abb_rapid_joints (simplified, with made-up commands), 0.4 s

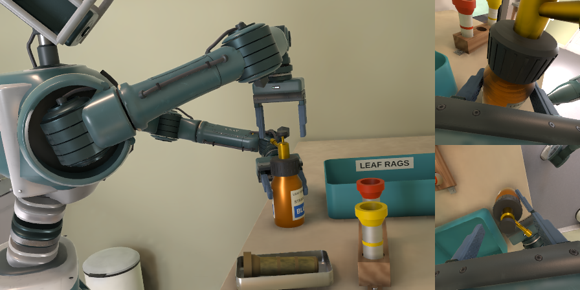R joints 107 9 -98 71 -72 91 9, 508 -6 1042, 0 0 -100, -78 62 0, 84. L joints 67 26 -83 63 -34 64 -93, 507 -8 900, -24 -91 -35, -97 25 1, 72. Torso joints 377. Base. Camera 15 -1061 1280, 30 93 -21, 94 -32 -11
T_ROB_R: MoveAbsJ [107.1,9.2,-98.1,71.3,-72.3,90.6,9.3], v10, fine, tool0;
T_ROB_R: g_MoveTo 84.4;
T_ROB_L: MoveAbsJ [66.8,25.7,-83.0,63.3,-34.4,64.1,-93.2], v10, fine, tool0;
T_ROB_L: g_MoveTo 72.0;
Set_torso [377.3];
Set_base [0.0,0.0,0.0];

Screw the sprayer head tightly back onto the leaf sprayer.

T_ROB_R: MoveAbsJ [105.1,9.5,-96.4,71.9,-74.6,91.1,-27.5], v30, fine, tool0;
T_ROB_L: MoveAbsJ [66.9,25.7,-83.0,63.4,-34.5,64.0,-93.2], v10, fine, tool0;
T_ROB_L: g_MoveTo 62.4;
Set_base [0.0,0.1,0.0];
